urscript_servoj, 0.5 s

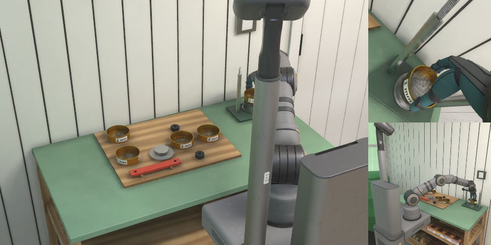R joints 28 56 -6 53 33 42 -47, 632 -265 75, 0 0 -100, 100 -4 0, 75, tips 13 -8 104, 18 80 105, 3 80 105. Torso joints 574. Base. Camera -917 750 1096, 77 -36 -53, -43 -90 -1
servoj([0.4821, 0.9852, -0.1049, 0.9204, 0.5743, 0.7252, -0.8143])
rq_move(17)
set_thumb([0.013, -0.008, 0.104])
set_index([0.018, 0.080, 0.105])
set_middle([0.003, 0.080, 0.105])
set_torso([0.574])
set_base([0.000, 0.000, 0.0000])

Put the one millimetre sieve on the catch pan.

servoj([0.4691, 0.9994, -0.1140, 0.9223, 0.5617, 0.7085, -0.8111])
rq_move(64)
set_thumb([0.013, 0.013, 0.108])
set_index([0.017, 0.064, 0.106])
set_middle([0.003, 0.072, 0.105])
set_base([0.000, 0.000, 0.0001])
